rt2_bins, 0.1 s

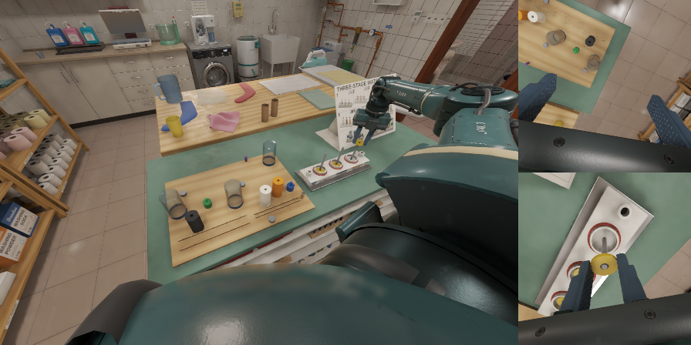R 350 -717 138, -1 1 -100, -81 -58 0, 29. L 416 28 569, 0 0 -100, 0 100 0, 110. Base. Head -34 46. Camera 96 -46 562, 57 -39 -72, -57 -82 0

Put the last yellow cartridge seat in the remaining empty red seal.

0 128 128 128 128 128 128 194 128 128 128 128 128 128 0 128 128 128 128 128
